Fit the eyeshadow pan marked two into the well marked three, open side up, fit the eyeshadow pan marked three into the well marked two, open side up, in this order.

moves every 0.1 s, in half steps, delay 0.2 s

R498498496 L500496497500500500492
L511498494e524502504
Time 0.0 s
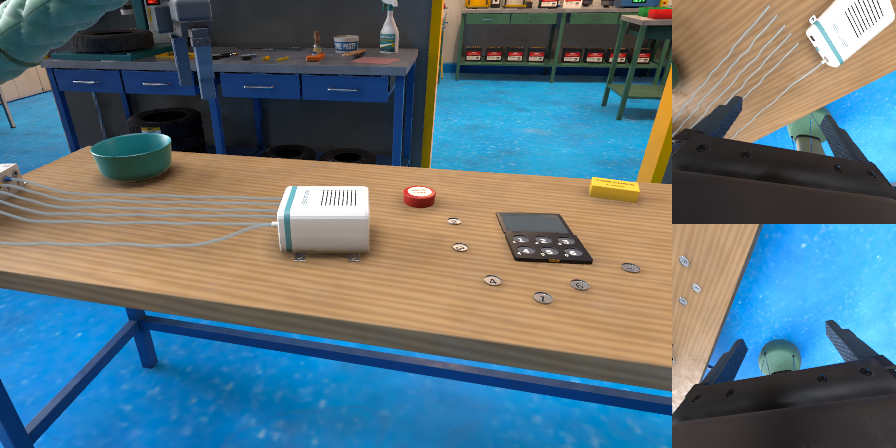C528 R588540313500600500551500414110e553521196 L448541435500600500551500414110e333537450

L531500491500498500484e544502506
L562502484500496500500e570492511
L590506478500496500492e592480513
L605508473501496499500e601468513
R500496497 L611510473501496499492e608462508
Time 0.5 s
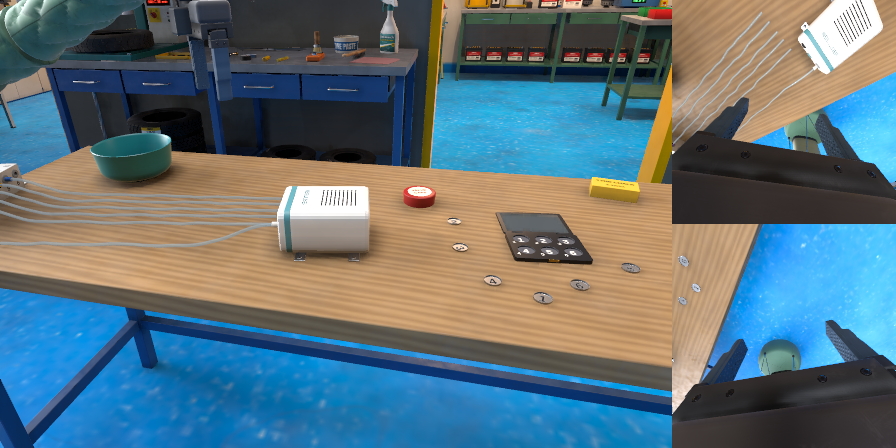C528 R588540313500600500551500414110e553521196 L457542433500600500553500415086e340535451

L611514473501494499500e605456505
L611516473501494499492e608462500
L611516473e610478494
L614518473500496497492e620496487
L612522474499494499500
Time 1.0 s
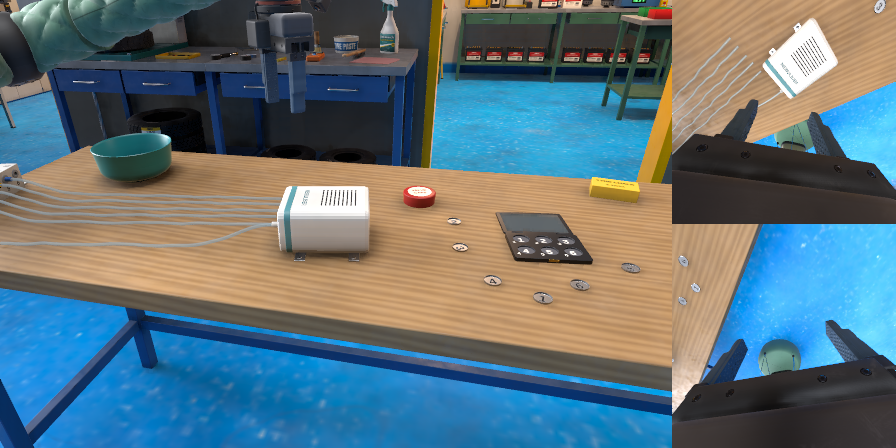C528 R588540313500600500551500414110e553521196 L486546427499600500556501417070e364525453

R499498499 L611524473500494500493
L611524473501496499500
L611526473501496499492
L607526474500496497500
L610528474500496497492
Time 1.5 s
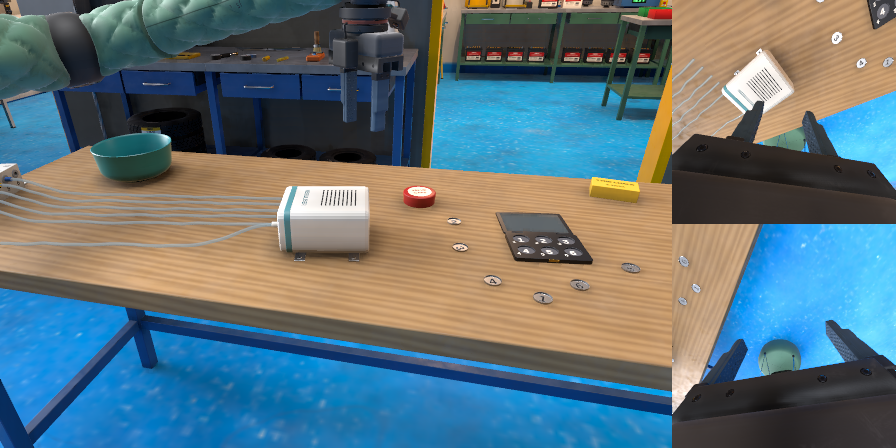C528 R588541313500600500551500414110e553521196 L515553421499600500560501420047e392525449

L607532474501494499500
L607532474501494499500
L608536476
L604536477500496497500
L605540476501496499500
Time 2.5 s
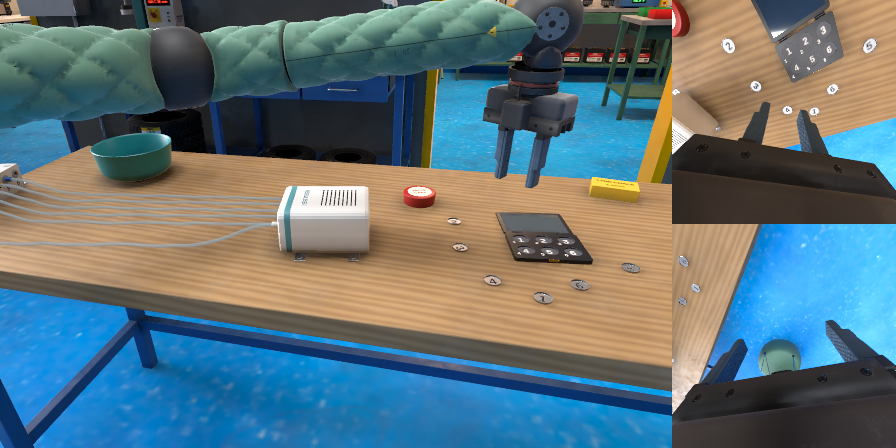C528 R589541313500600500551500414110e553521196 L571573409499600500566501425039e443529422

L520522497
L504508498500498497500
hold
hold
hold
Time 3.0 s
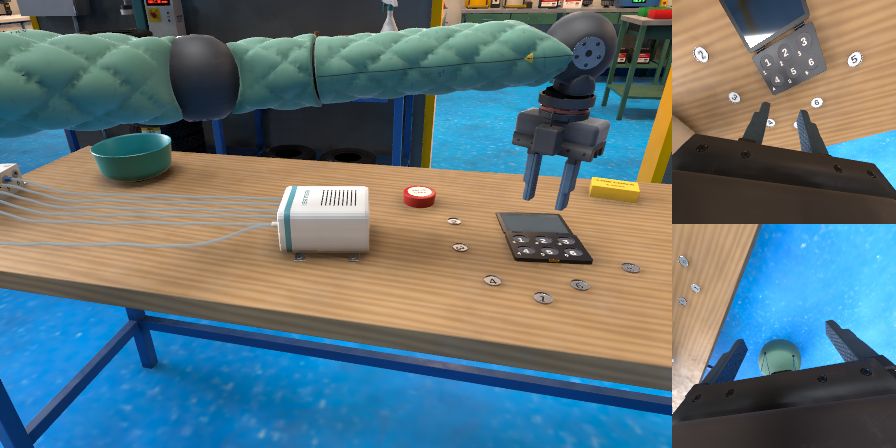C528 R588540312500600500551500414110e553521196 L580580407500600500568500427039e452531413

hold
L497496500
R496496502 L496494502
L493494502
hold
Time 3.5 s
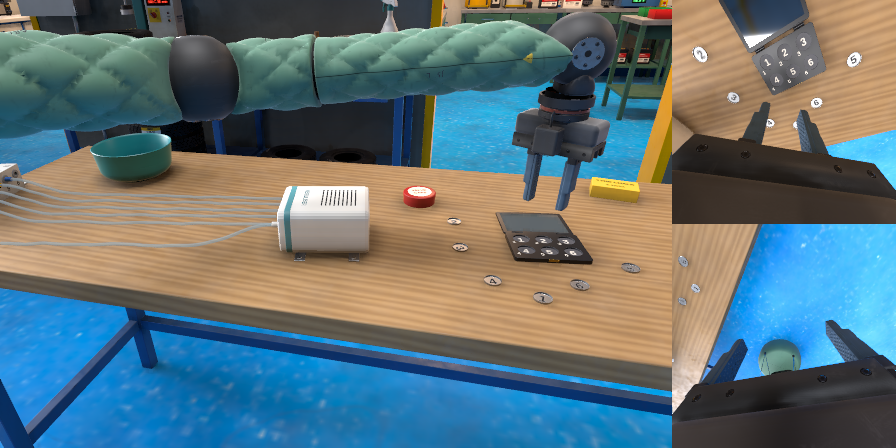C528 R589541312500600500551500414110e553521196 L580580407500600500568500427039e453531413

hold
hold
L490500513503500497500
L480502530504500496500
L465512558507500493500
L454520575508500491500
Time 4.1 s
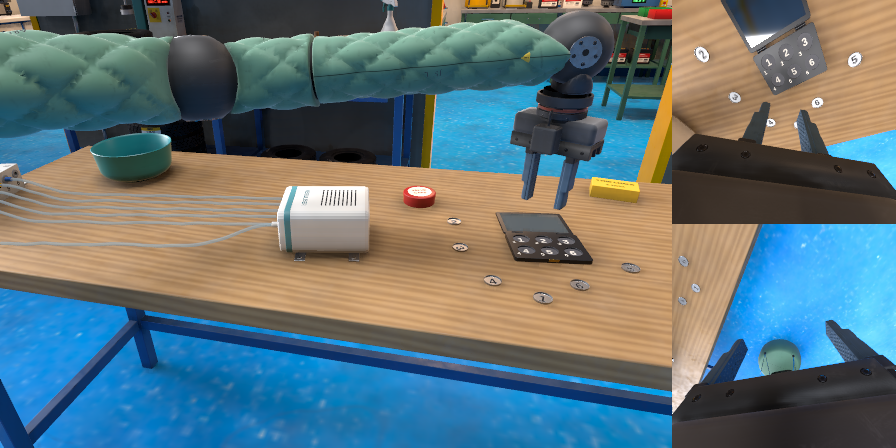C528 R589540312500600500551500414110e553521196 L580579408501600501568500427039e451531414

R496496502 L447530582510498490500
L447536582510498490500
L450544579508500491500
L451548581508500491500
L457548569507500490500
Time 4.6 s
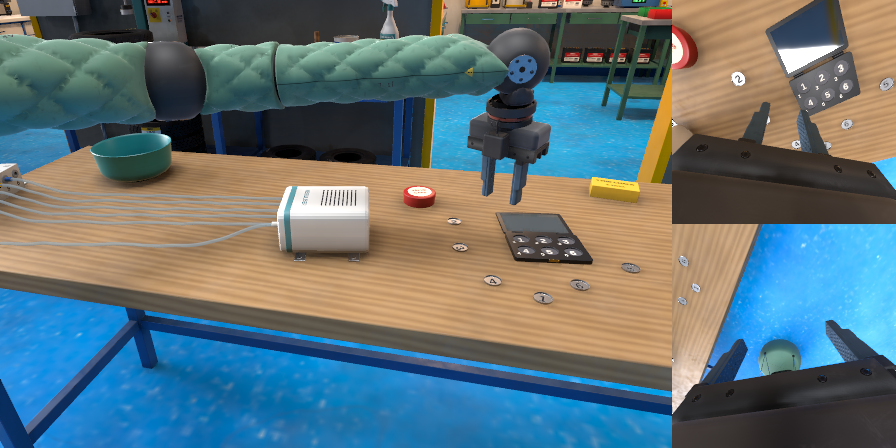C528 R588540313500600500551500414110e553521196 L569586426508599509569501427039e437534426

L464548559507498490500
R499496499 L474538542508498491500
L484526523507500493500
L493510507
hold
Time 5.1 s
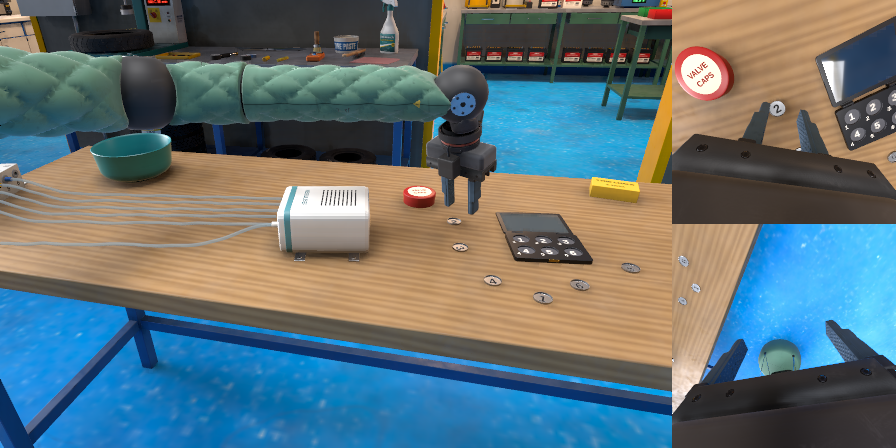C528 R588540313500600500551500414110e553521196 L559599443516597516569500428039e423540434

hold
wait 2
R497496500
L500496497
L500496497
hold
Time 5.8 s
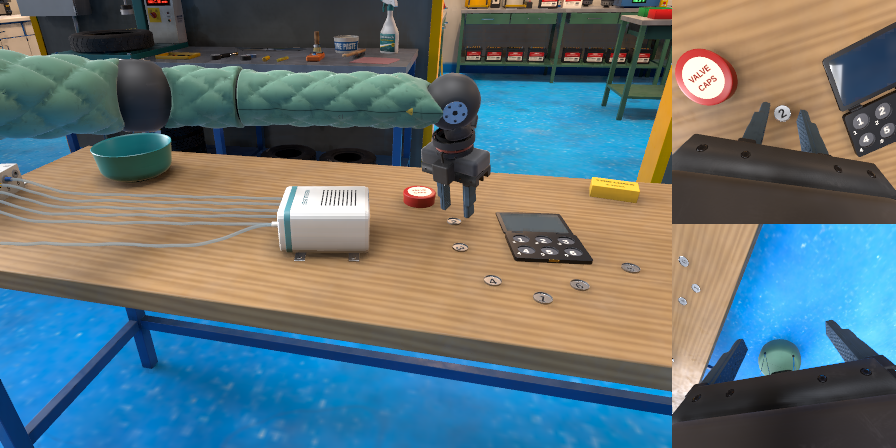C528 R588540313500600500551500414110e553521196 L559601444518597517569500428039e421541435

L499496499
hold
L499498499
L497508500e521520484
L496518502
L494520500
L497514500
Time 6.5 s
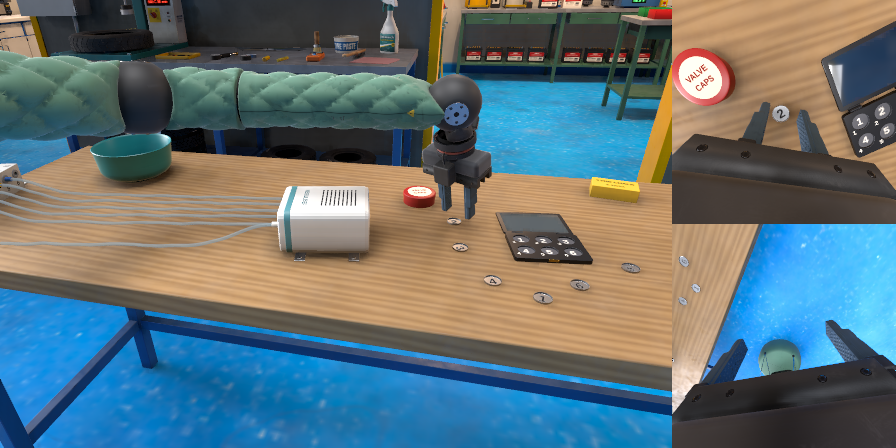C528 R588540313500600500551500414110e553521196 L559602444518597517569500428039e421541434

L499504499
hold
hold
hold
hold
hold
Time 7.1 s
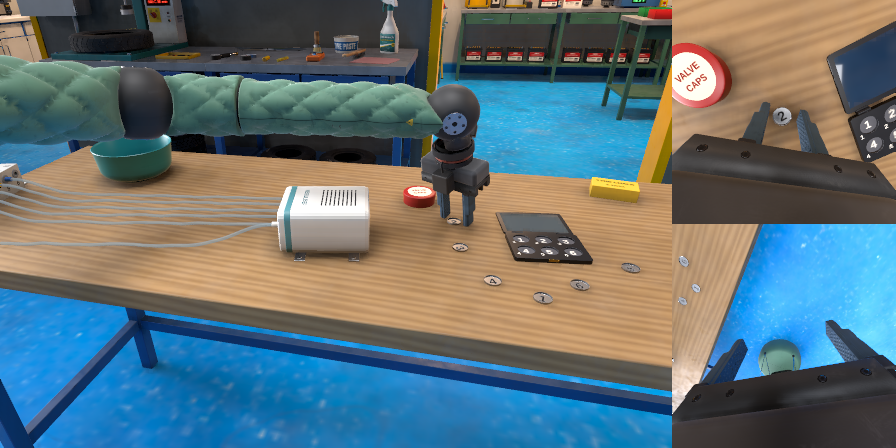C528 R589540313500600500551500414110e553521196 L559605444518597517569500428039e421544434

L497496500
hold
hold
L497498500
hold
L497498500500500500485
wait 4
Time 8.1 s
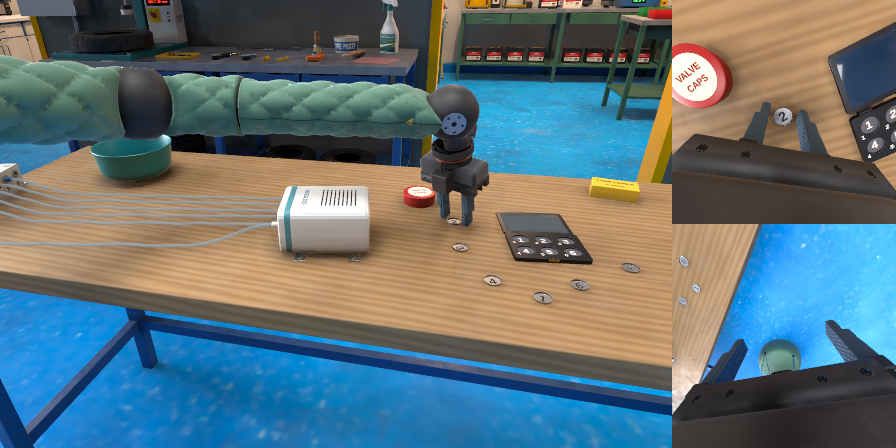C528 R588540313500600500551500414110e553521196 L558605444518597517569500428027e421544434

hold
L507482496
L519468488
L546460472
R497498497 L571462457
L589472449
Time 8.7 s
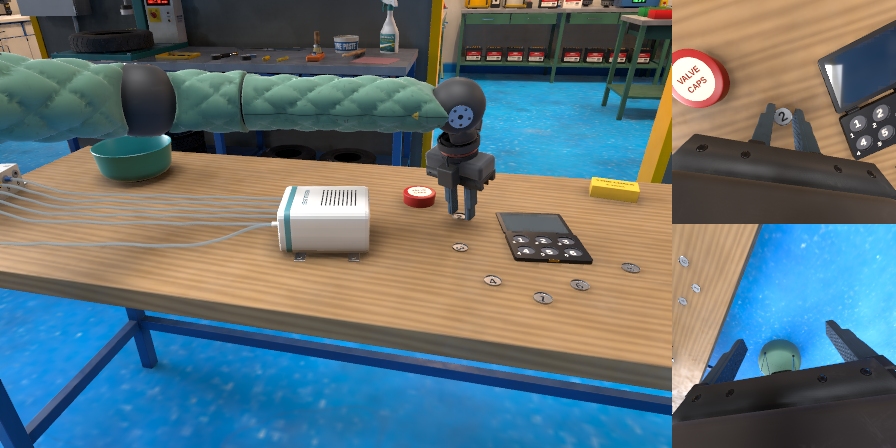C528 R588540313500600500551500414110e553521196 L561601443518597517569500428025e423542433

L595482446
L595494446
L593500448
L588506451
R496496502 L575514455
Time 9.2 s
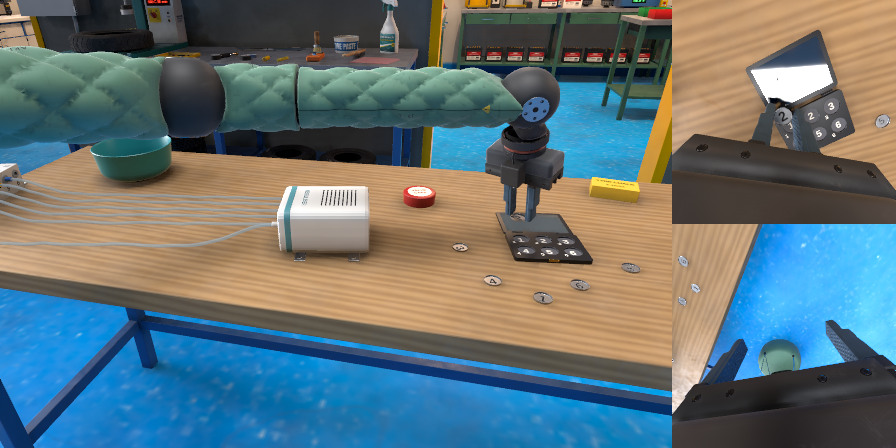C528 R589541312500600500551500414110e553521196 L585597430517597516569500428025e445538418

L551518469
L529516481
L508508494
R494494503
hold
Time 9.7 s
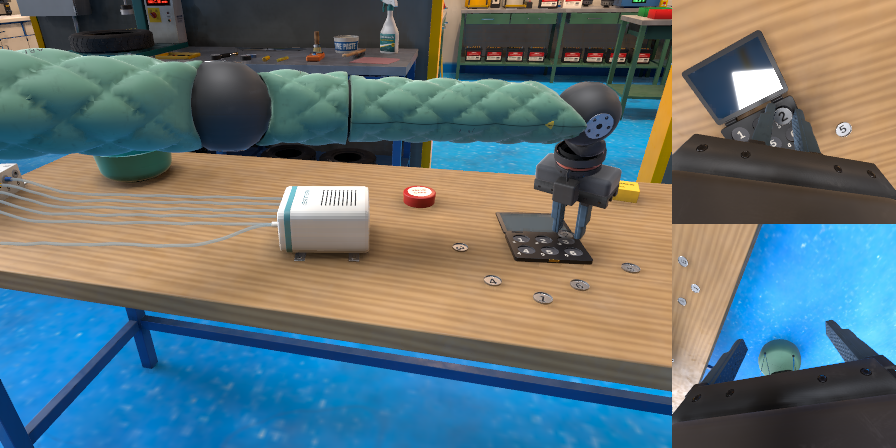C528 R589541312500600500551500414110e553521196 L601601421517597516569500428025e464537399

L496498499
R499498499
L496502499
L497506500
L497506500
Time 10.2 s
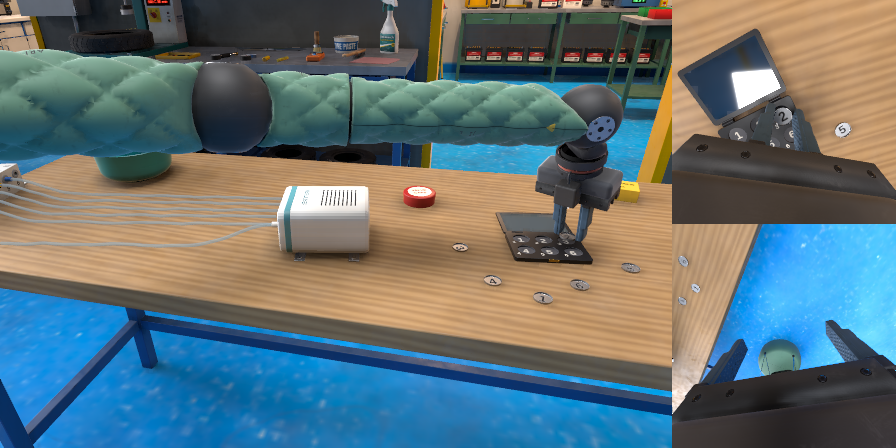C528 R589541312500600500551500414110e553521196 L601601421518597517569500428025e464537398

L496504499
hold
hold
R497496500 L494498500
hold
L494498500500500500505
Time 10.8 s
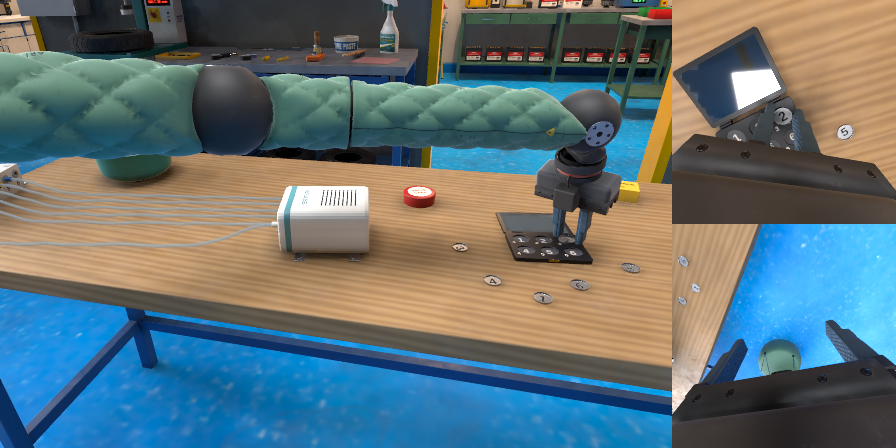C528 R589540312500600500551500414110e553521196 L601603421518597517569500428025e464538397

L496498499
hold
hold
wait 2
L487484499
L476470499499498501500
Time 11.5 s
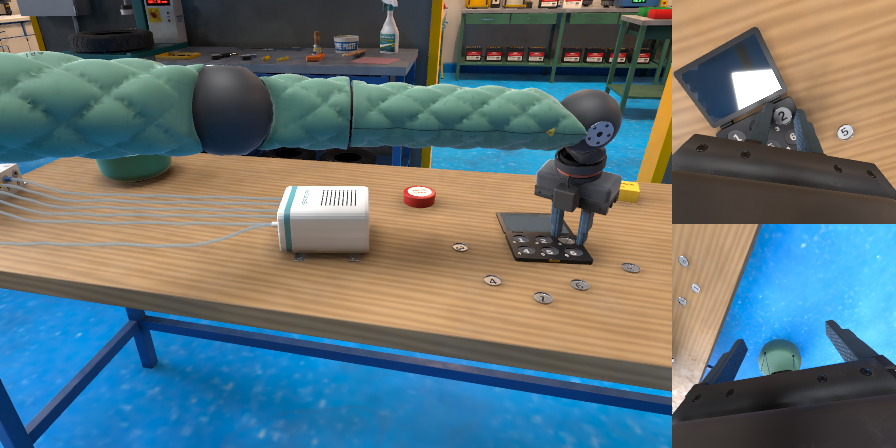C528 R589540312500600500551500414110e553521196 L601603421518597517569500428030e464538397

L448456500497498503500
L419456498497500503503
L400468502497500503500e426518573
R496496502 L391482499496498502507
L388500496494498503500
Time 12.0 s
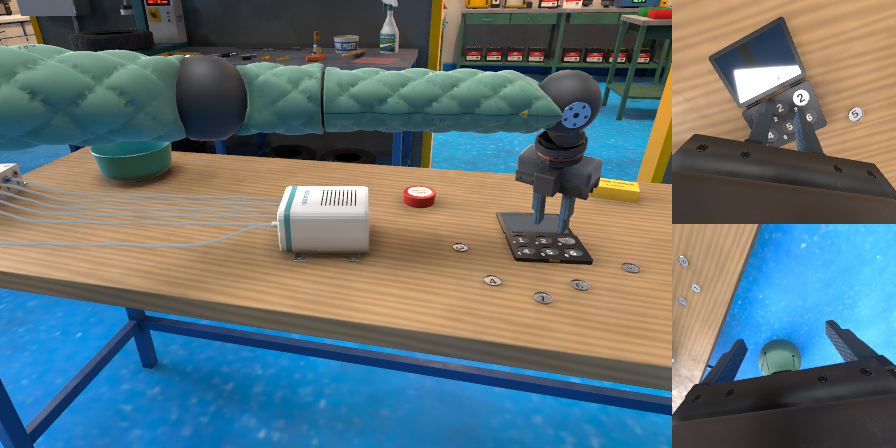C528 R588540312500600500551500414110e553521196 L587595421516597516569501428033e450537414

L390506498496500504500
L399516496496500504500
R499496499 L409522497
L435522499497498503500
L462518500497500503500
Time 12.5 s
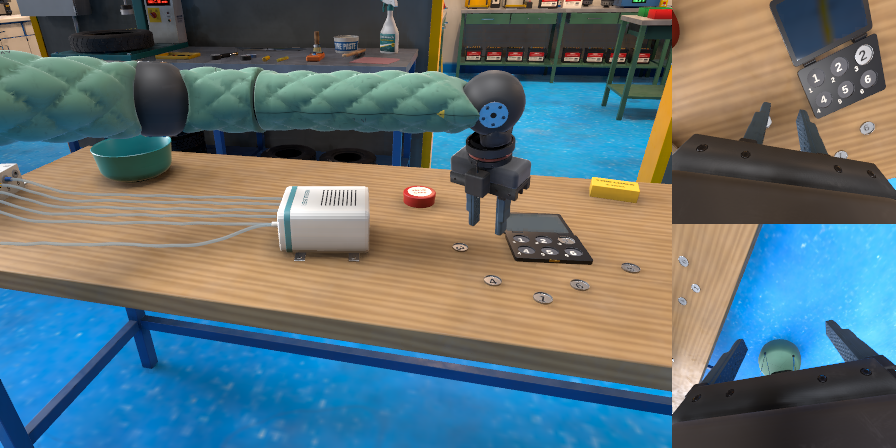C528 R588540312500600500551500414110e553521196 L562597420514598514570500429037e431541429

L482512499497500503500
hold
R497498500
hold
hold
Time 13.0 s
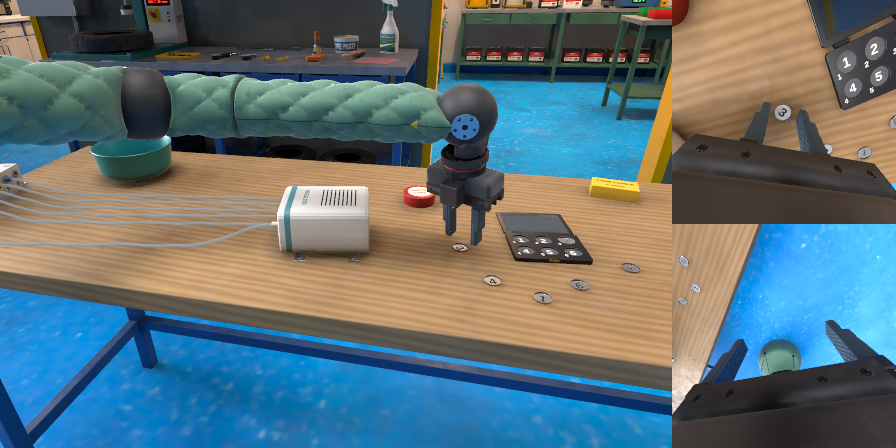C528 R589540313500600500551500414110e553521196 L555601420512598512570500429037e423543433

L497496500
L497502500
L497514500
L497520500
L497516500
L497506500
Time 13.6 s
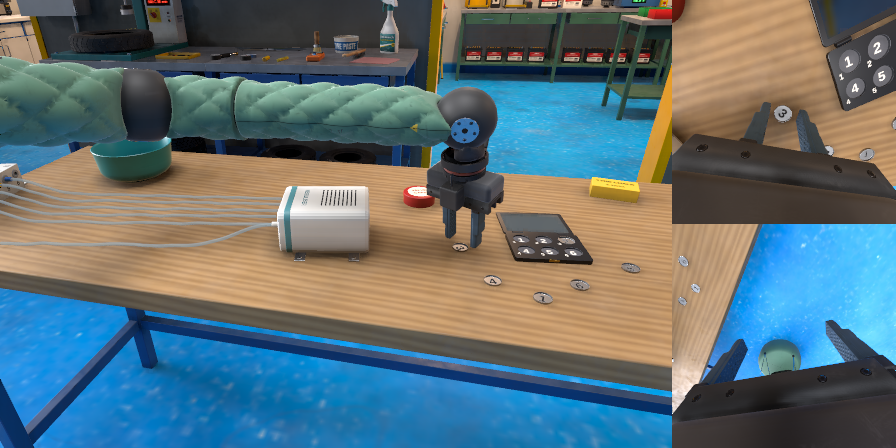C528 R588540312500600500551500414110e553521196 L555603420512598512570500429037e423544433

hold
hold
L496498499
L496500499
hold
hold
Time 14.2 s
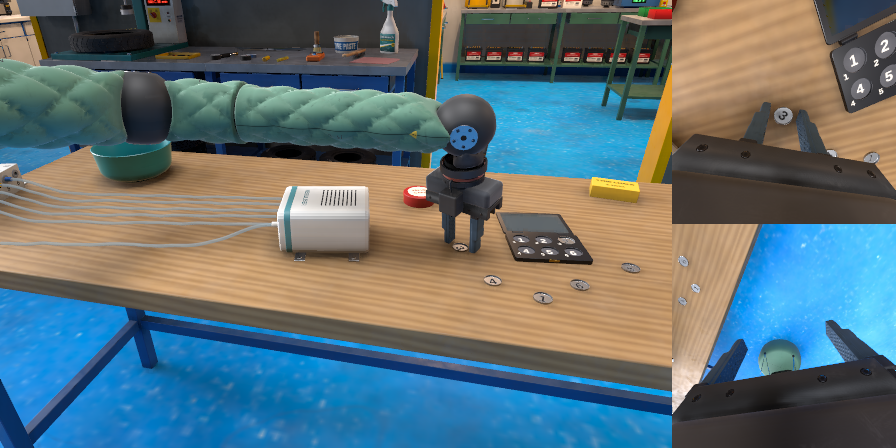C528 R588540312500600500551500414110e553521196 L555605420512598512570500429037e423545433

hold
L499496499500500500486
hold
hold
hold
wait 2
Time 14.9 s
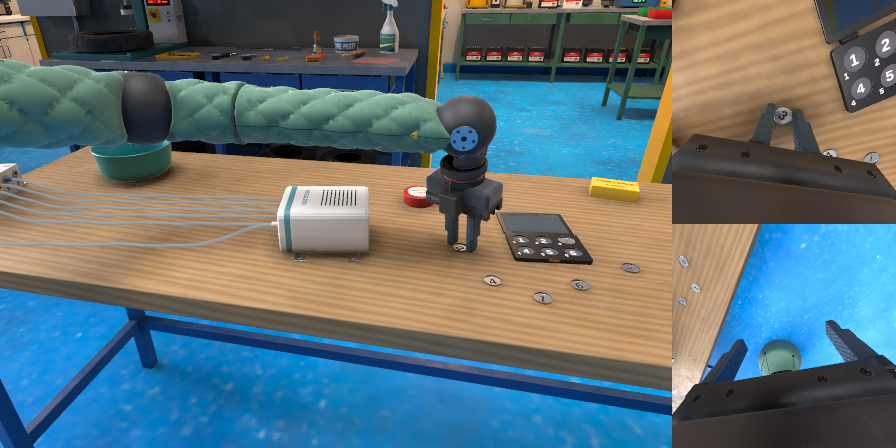C528 R588540312500600500551500414110e553521196 L555605420512598512570500429025e423545433

L507482501
L520468502
L551456501
L581458505
L603470504
R499498499 L605490505
L599504506
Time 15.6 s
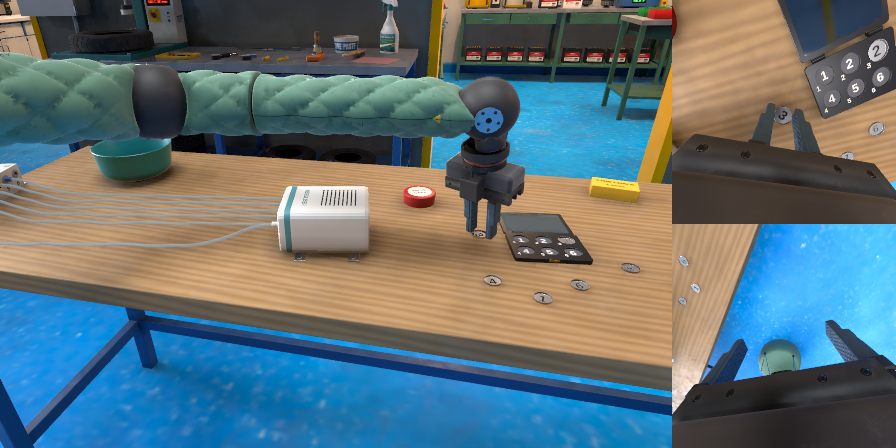C528 R588540312500600500551500414110e553521196 L568598421512599512570500429025e437540424

L588512506
R494494500 L561514505
L535516503
R494494503 L513510504
hold
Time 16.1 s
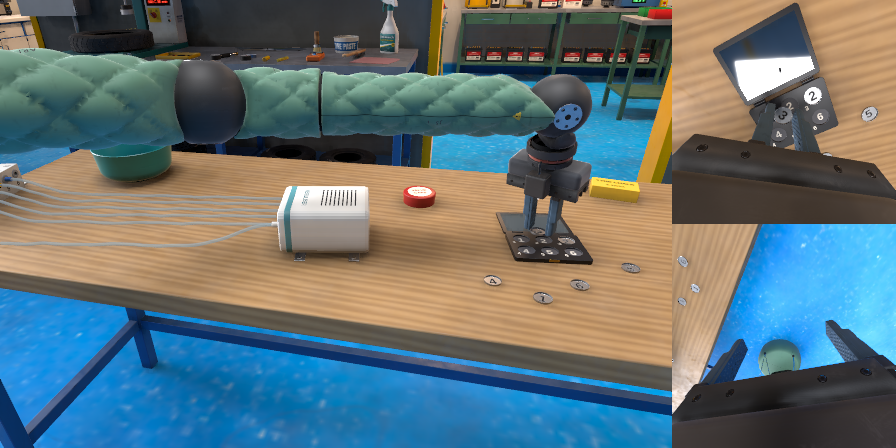C528 R589541312500600500551500414110e553521196 L589600422511599512570500429025e455538409

hold
R497498500
L499498499
L499502499
R497496500 L497506497
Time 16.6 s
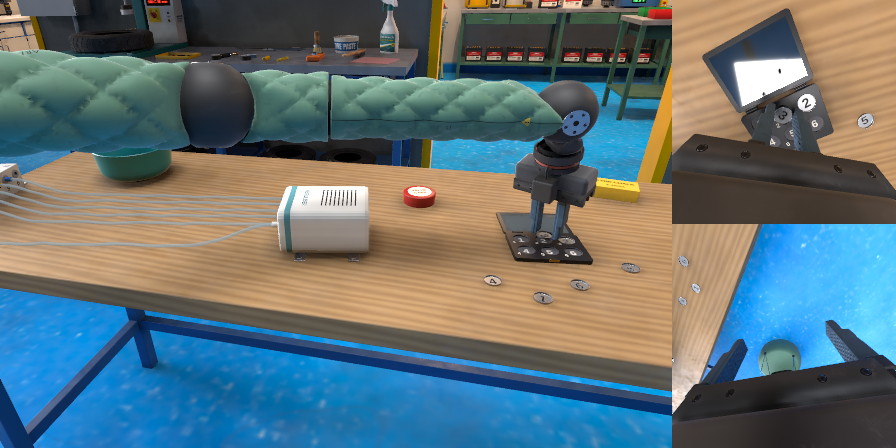C528 R588540312500600500551500414110e553521196 L592601422512598512570500429025e457538406

L496506499
L497502500
L497500500
hold
hold
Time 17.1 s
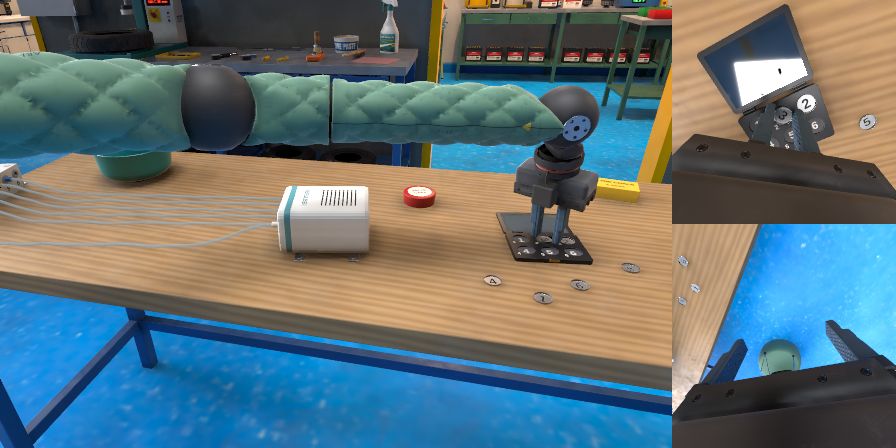C528 R589540312500600500551500414110e553521196 L592603422512598513570500429025e458539406

L496498502500500500505
hold
hold
hold
hold
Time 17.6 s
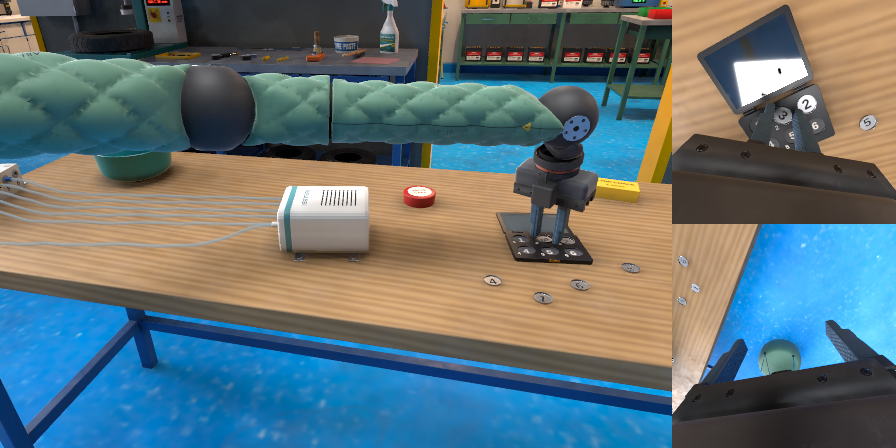C528 R589540312500600500551500414110e553521196 L592603422512598512570500429030e458539406

hold
L496486499
L493472496500500500540
R496496502 L484448488500500500540
L477432481500500500540
L474428475499500499540e496490507
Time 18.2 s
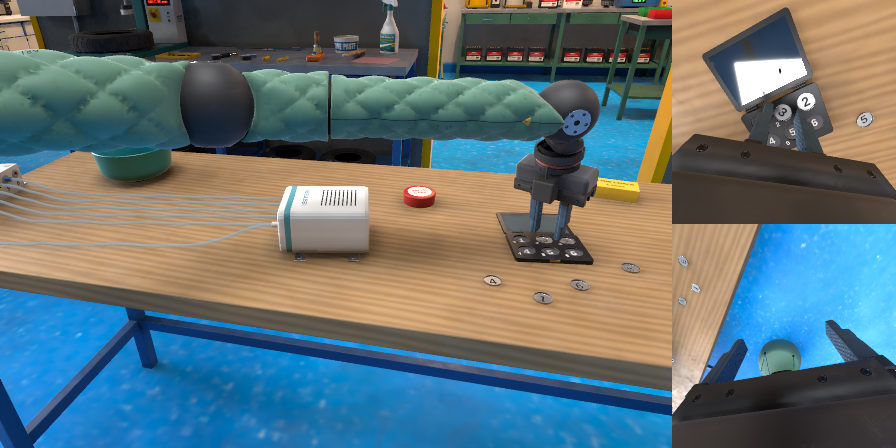C528 R589541312500600500551500414110e553521196 L591600422512598512570501429041e457538406

L475438477500500500539
L480456481500500500500
L487470490
L491486495
L496492499
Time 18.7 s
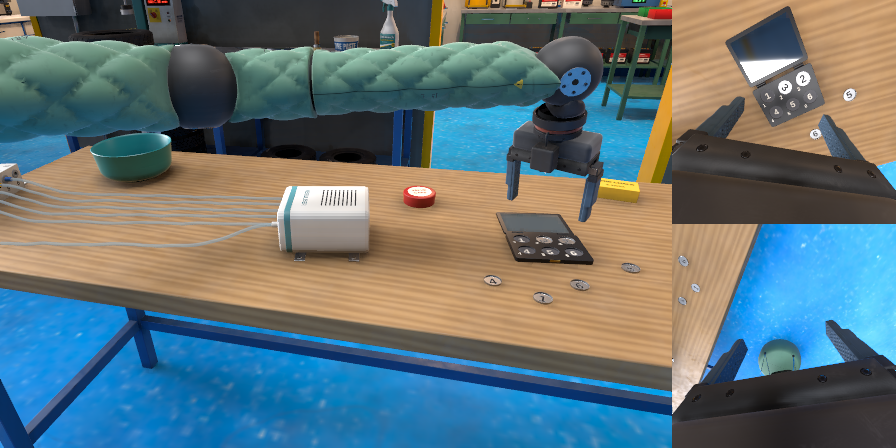C528 R588540312500600500551500414110e553521196 L586585416513598513570500429110e451533414

hold
L497496500
hold
hold
hold
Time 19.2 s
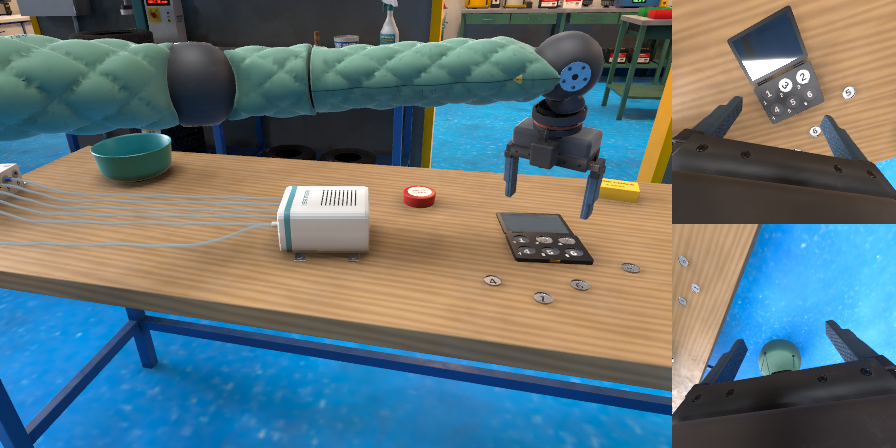C528 R588540312500600500551500414110e553521196 L586585416512598513570500429110e451533414

hold
hold
hold
hold
hold
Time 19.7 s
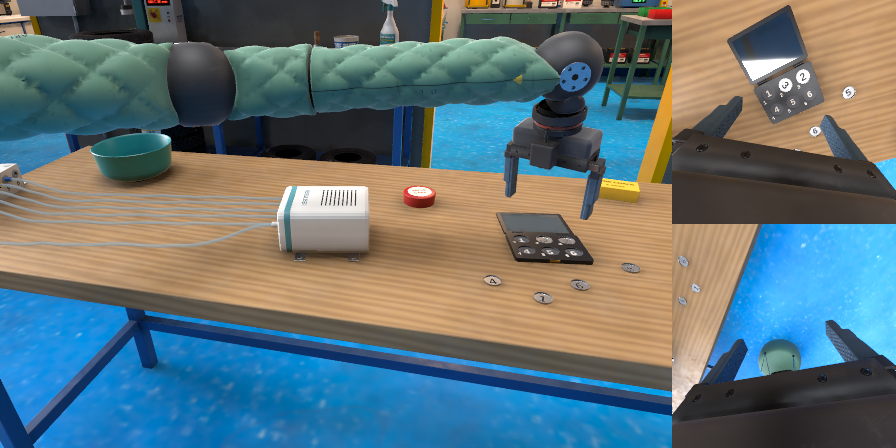C528 R588540312500600500551500414110e553521196 L586585416512598513570500429110e451533414

done
